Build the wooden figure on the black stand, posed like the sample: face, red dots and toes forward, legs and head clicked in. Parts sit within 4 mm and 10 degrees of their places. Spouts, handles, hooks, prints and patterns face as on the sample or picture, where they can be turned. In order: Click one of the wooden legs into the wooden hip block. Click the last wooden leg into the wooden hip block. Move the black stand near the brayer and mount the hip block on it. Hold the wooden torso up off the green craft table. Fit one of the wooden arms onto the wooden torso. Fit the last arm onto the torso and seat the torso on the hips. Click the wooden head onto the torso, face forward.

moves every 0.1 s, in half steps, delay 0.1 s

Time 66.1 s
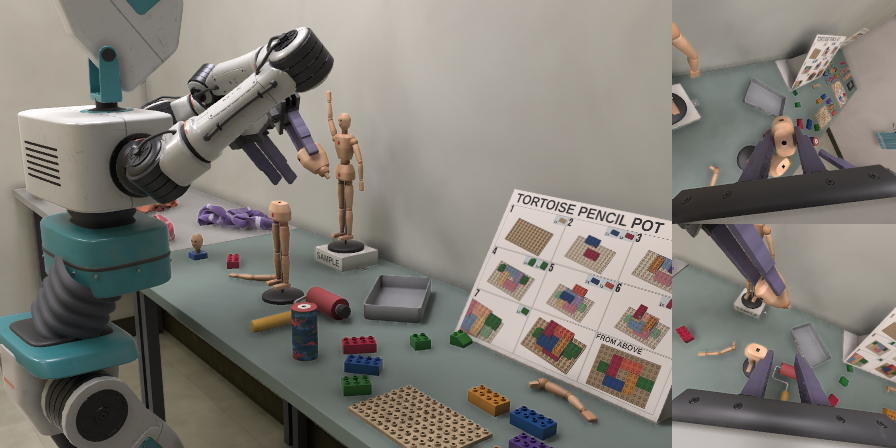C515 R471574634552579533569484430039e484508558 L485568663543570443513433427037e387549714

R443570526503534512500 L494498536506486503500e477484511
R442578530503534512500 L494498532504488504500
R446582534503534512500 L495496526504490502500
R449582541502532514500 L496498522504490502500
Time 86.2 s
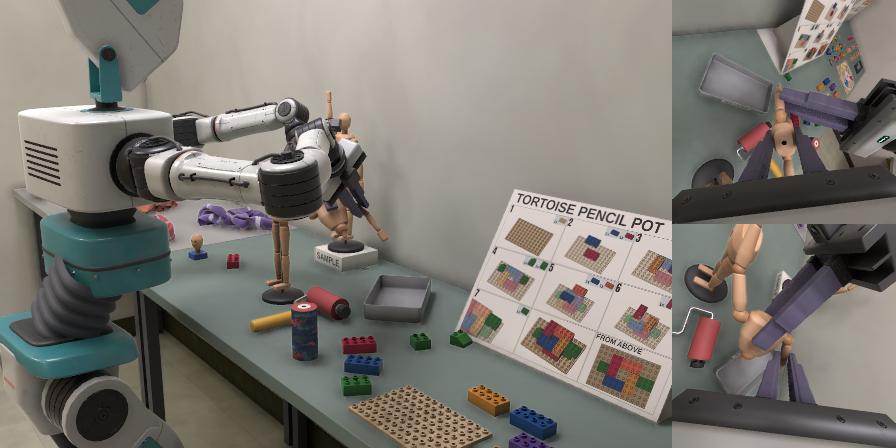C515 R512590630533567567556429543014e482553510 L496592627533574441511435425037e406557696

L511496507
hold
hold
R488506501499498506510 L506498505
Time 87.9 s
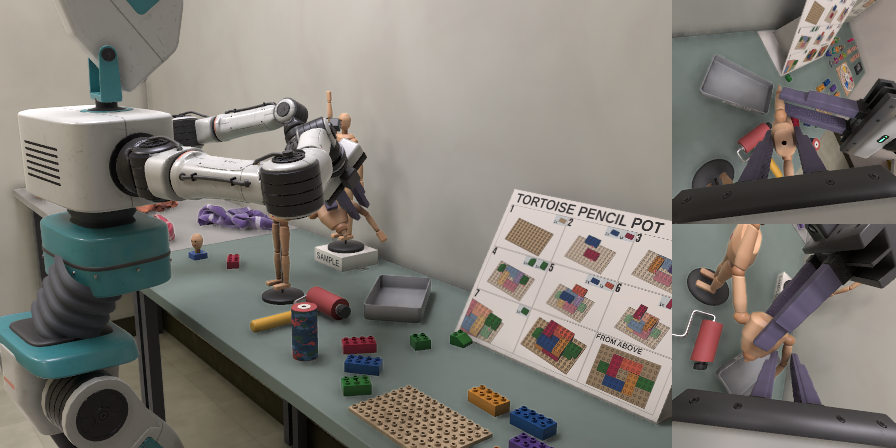C515 R511591630532568566558431543023e483553511 L496592628534574441511435425037e405557697

R500500498 L500500498 B500500464
R502500496 L500500496 B501500452
B500500451
B500500461
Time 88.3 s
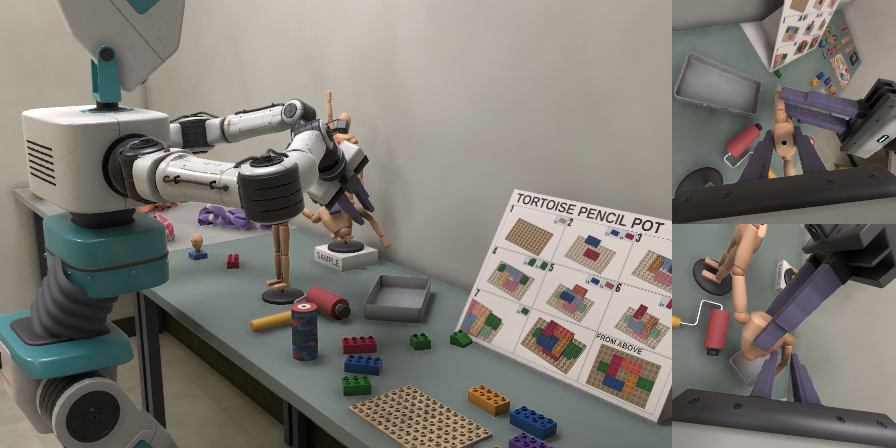C515 R514591616538568563562431537023e474553501 L498592616528574438504435424037e415557693

L500498500 B500500478
hold
R500500504 L502500504
hold
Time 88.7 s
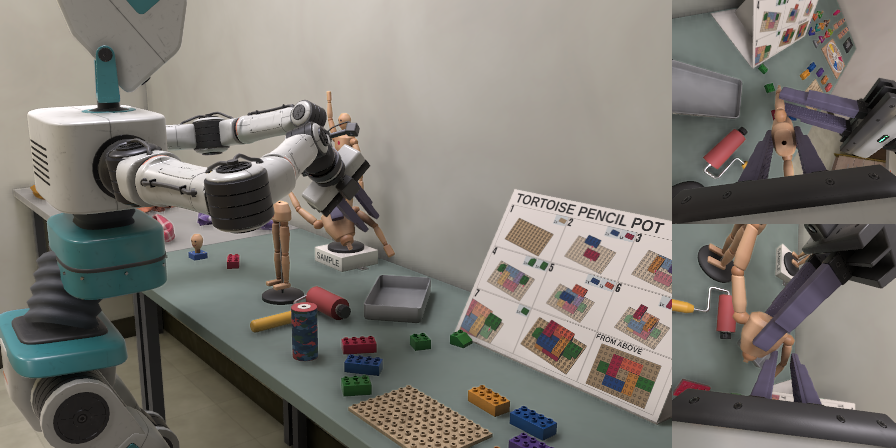C515 R515591605543568560565431532023e466553493 L499592605523574437498435424037e422557689

hold
hold
R495492493
R489486487
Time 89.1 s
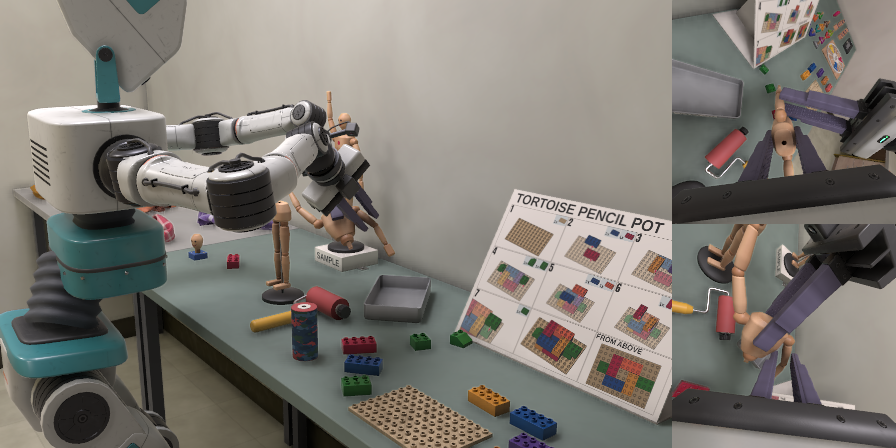C515 R515591606543568560565431532023e467553493 L499592606523574436498435424037e422557689

R486480484
R485476488 L498498504
R481476504502502504500 L491498523506506497500
R476478519503504510500 L484494549513510495500
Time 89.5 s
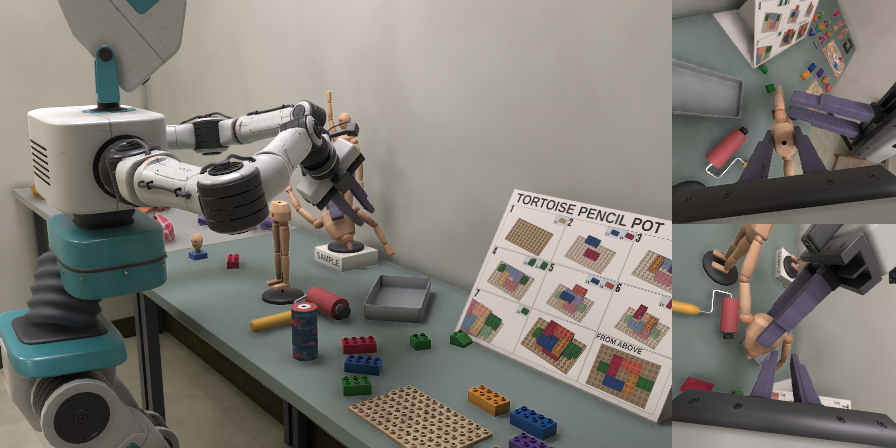C515 R512587603543568560565431532023e464553491 L499592606523574436498435424037e422557690

R474476531505504513500 L476488568517516494500
R474476537505504513500 L471484575523520491500
R474478537505504513500 L470478573525522491500
R476478536505504511500 L470474569527524493500e486456519
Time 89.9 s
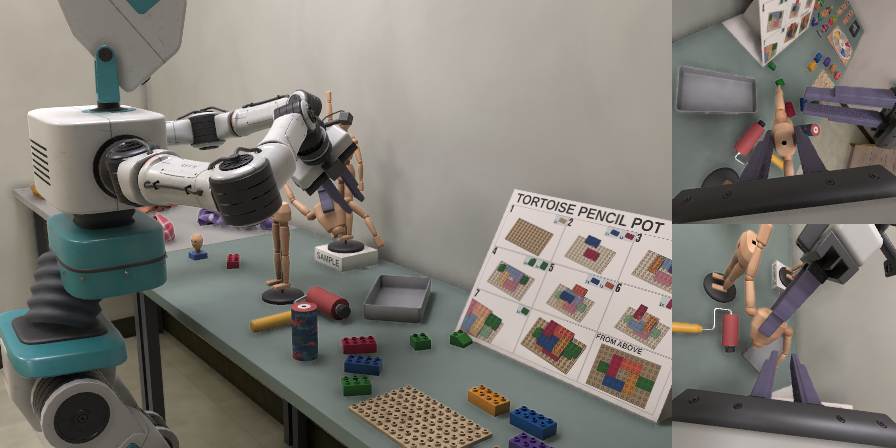C515 R507581609539570560571436528023e469551496 L494590620521580444486446417037e418554696

R478480532505504511500 L473472563529524495500
R481482528505504511500 L473472557529524495500
R483484526505502509500 L472472551528524497500
R483486522503502506500 L471470545528526499500
